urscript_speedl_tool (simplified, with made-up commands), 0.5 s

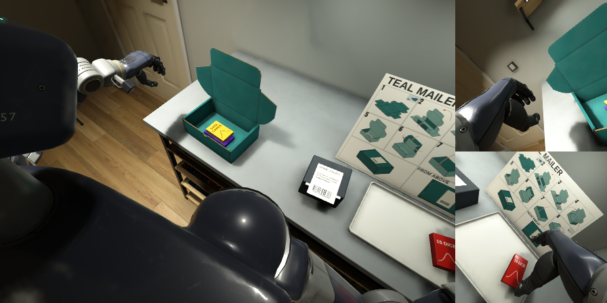R 542 560 160, -1 100 1, 34 -1 94, 96, tips 15 -14 122, 21 104 125, 4 108 124, -13 109 120, -28 105 102. L -245 466 656, 27 87 42, -47 50 -73, 28, tips 15 -25 124, 21 -68 126, 4 -68 125, -12 -69 121, -28 -71 109. Base. Camera 1505, -2 80 59, 100 3 0

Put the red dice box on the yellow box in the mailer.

right: speedl(in_tool([-0.011, -0.001, 0.000, 0.00, 0.00, 0.02]), a=5)
right: rq_move(0)
right: set_thumb([0.000, 0.000, 0.000])
right: set_index([0.000, 0.000, 0.000])
right: set_middle([0.000, 0.000, 0.000])
right: set_ring([0.000, 0.000, 0.000])
right: set_little([0.000, 0.000, 0.000])
left: speedl(in_tool([0.000, 0.000, 0.000, 0.00, 0.00, 0.00]), a=5)
left: rq_move(180)
left: set_thumb([0.000, 0.000, 0.000])
left: set_index([0.000, 0.000, 0.000])
left: set_middle([0.000, 0.000, 0.000])
left: set_ring([0.000, 0.000, 0.000])
left: set_little([0.000, 0.000, 0.000])
set_base([0.000, 0.000, 0.000])
